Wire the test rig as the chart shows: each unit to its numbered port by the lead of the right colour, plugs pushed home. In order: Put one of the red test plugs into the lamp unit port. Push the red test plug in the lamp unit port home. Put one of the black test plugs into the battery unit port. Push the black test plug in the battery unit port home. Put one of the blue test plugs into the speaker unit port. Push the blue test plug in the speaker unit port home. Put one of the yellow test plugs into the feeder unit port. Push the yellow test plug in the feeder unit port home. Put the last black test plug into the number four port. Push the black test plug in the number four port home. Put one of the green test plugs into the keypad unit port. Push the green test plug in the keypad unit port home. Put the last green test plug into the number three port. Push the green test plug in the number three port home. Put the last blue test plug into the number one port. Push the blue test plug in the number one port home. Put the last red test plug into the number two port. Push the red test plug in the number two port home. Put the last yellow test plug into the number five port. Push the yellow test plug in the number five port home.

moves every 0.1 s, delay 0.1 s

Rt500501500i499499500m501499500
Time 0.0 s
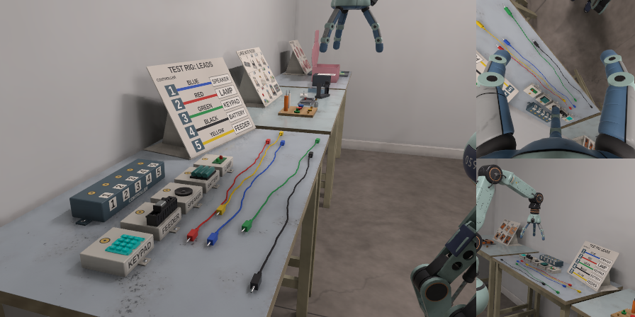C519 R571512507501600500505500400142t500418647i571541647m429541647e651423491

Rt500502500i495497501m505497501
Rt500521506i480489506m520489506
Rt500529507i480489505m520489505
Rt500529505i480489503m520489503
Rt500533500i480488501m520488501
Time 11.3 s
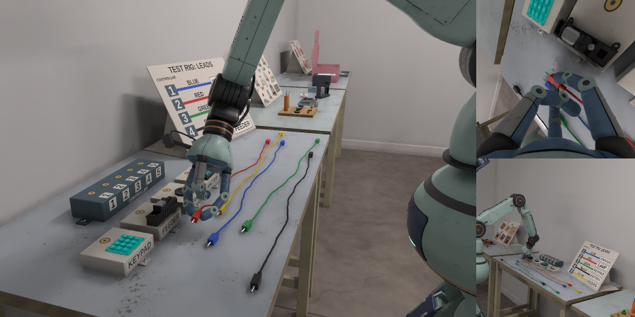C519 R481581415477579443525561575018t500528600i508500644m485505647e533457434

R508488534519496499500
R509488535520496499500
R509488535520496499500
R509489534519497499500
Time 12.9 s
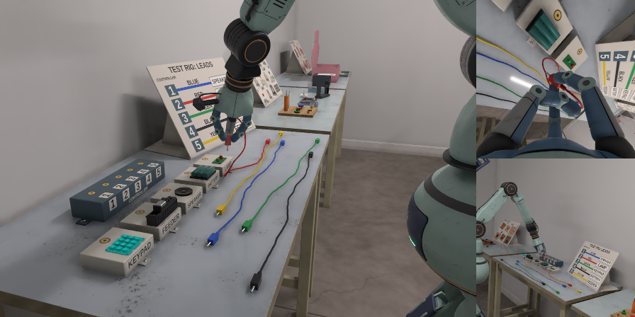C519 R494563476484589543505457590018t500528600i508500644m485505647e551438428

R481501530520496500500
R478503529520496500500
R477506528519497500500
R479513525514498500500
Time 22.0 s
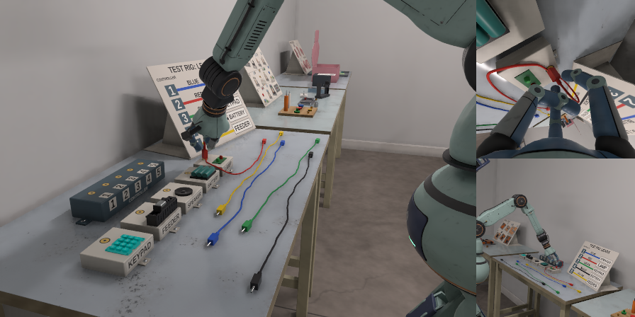C519 R479579500482585550465447577029t500528602i517510646m483509647e536458441

R501497502490486494500
R501498502489486493500
R501498501489486493500
R501499500489486494500
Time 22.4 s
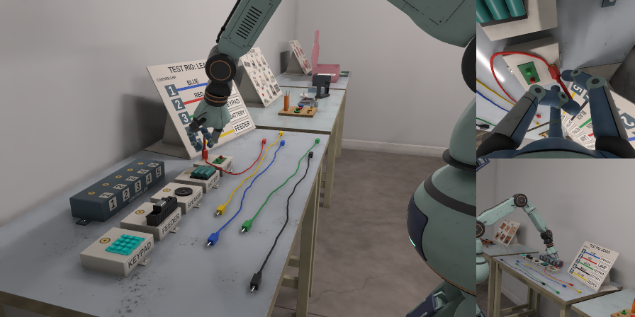C519 R479578500482593532445463575028t500528602i517510646m483509647e539457445

R500500500489486494500
R500501501492485496500
R500501501496483500500
R501501501499483502500
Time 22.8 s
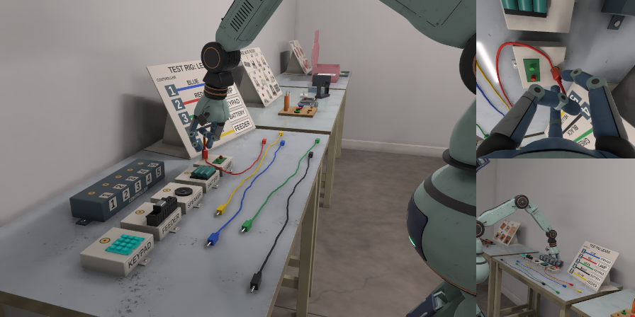C519 R479578500483597516428476565028t500528602i517510646m483509647e541459450

R501501501501483504500
R500502501502482504500
R500502502503482505500
R501503501502482505500
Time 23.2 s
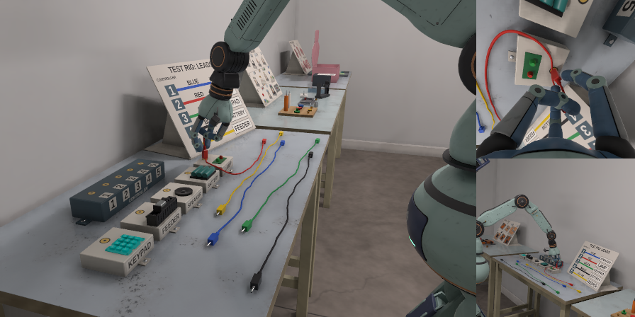C519 R479578500474596512415471544028t500528602i517510646m483509647e543458452

R501503501502482504500
R500503502502482504500
R500503502502482505500
R500502501502482505500
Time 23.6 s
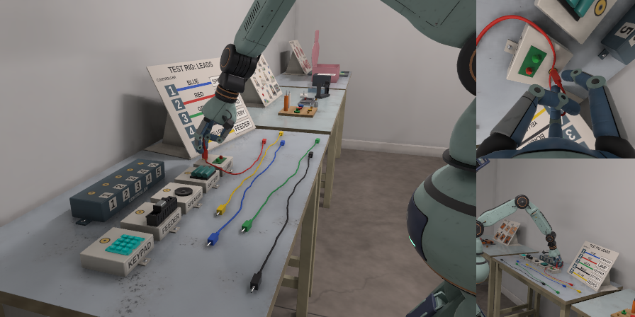C519 R479579500465593506409464520028t500528602i517510646m483509647e544458454

R500503501502483504500
R500506501501490503500
R500510500500496501500
R500511500
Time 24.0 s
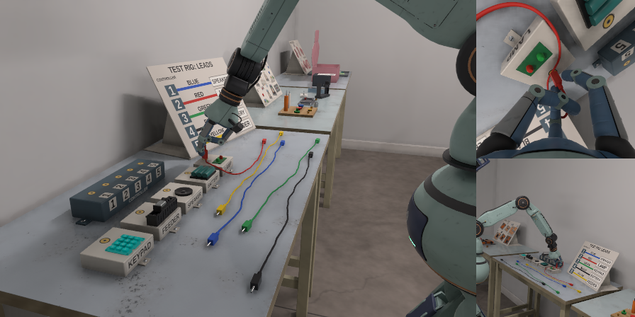C519 R479581501459591501409459502029t500528602i517510646m483509647e545460457

R500510500t500500501
R500507500
hold
hold
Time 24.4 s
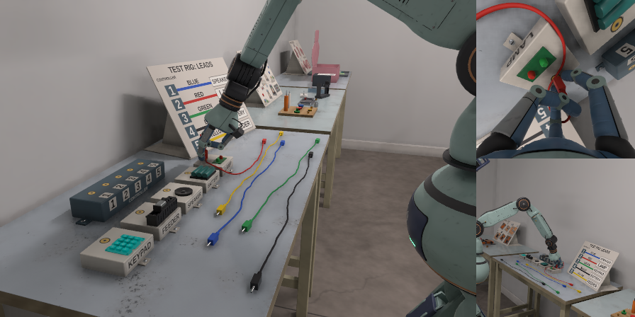C519 R479584501459591501409459501029t500529600i517510646m484509647e544463459

R504502500i499499501
R507502500
R509502500
R510503500i499495500
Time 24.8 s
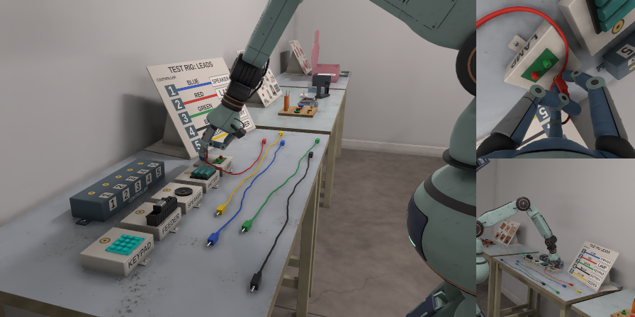C519 R481584501459591501409459501030t500529601i516512648m484510647e545462459

R510503500i499493498m499499499
R509503500
R506503500
R503502500i502496500m500499500
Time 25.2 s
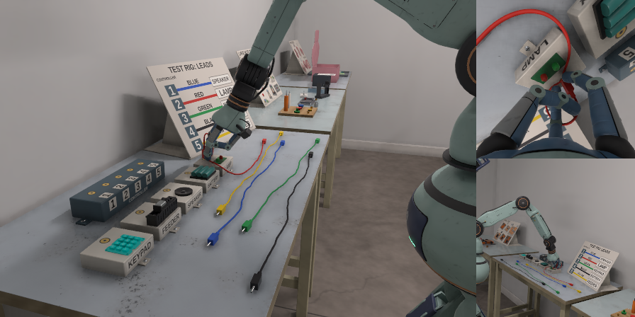C519 R484584501459591501409459501029t500528602i515512647m484511646e546461459

Ri504494500
Ri506492500
R503502500i508489500
R506502500i508488499
R509502499i508487500
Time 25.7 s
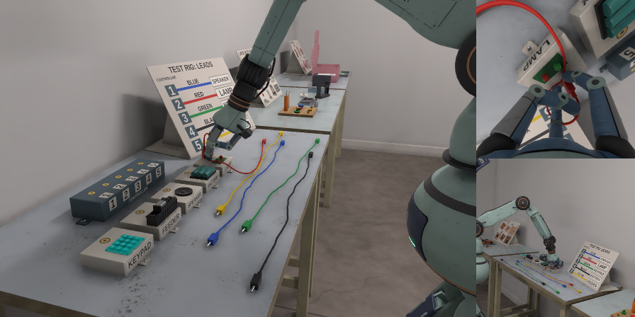C519 R484584501459591501409459501029t500528603i517511646m484511646e547461459

Ri506488500
Ri504489500
R502503499500500499500i501489499
Ri499489499
R502503499500500500500i498490498
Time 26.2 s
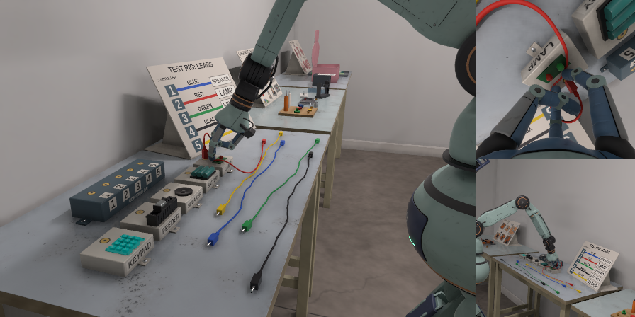C519 R486584501459591501409459502030t500528603i519509647m484510646e547460459

R501498499500499504500i496490497
R500492500500499509500i496491496
R496489500500500512500i498498498
R491488500501500513500i500506501
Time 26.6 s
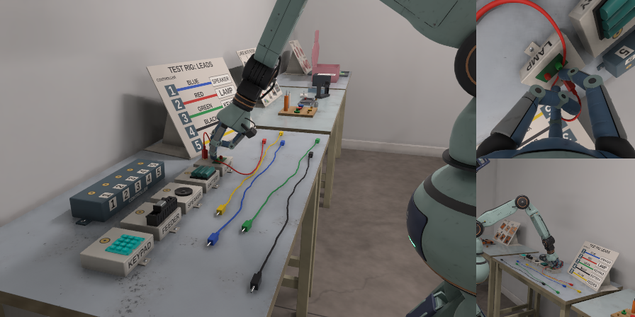C519 R486583500453588500412453501026t500528603i516502645m483510646e549459460

R488492500501500513500i502507502
R487495500500500511500
R492498501500500507500i501502501
hold
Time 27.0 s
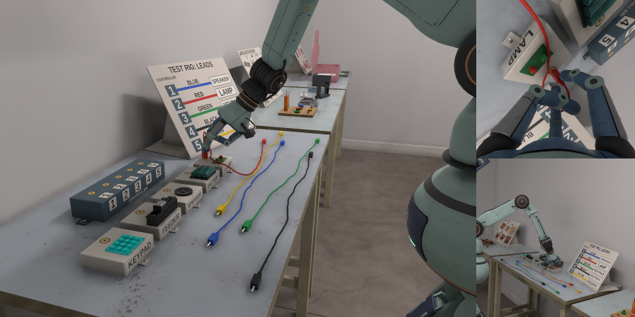C519 R481579501438578501422438501028t500528603i516508646m483510646e550458461

hold
hold
R502500499
R503500499
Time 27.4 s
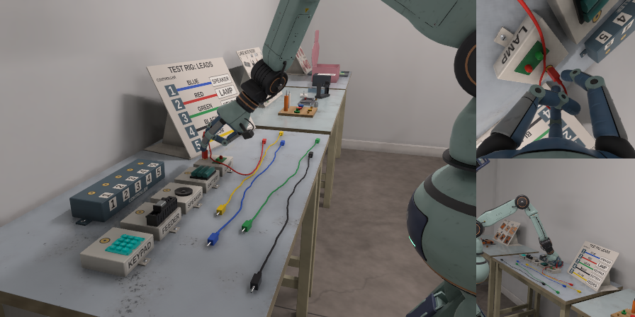C519 R480578501436577501423436501028t500528603i516509647m483510646e550459461

R502500500
hold
hold
Ri492496500m508495501
Ri489494498m510494499
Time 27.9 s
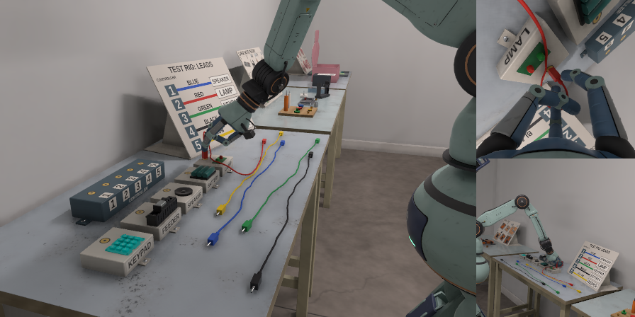C519 R481578501436577501423436501028t500528603i516509647m483510646e550459461

Ri489494497m511493498
Rm507495497
Ri491495496m509495496
Ri487493493m513494493
